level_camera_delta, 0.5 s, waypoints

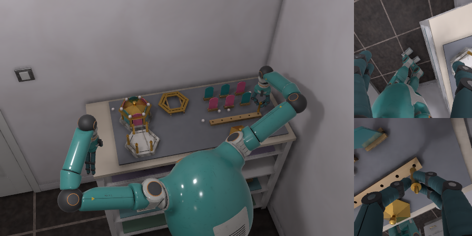R 487 1567 1453, 4 100 -1, 96 -4 -28, 4, tips 0 -11 144, 12 8 146, -12 12 146. L -340 1395 960, 0 100 -1, 16 1 99, 126, tips 0 75 145, 12 -74 147, -12 -74 147. Base. Camera 1682, 1 76 65, 100 -1 0

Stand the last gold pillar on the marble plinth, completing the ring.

R316491438499449499496t500506498i500497499m500493498 L500500500 B500500500
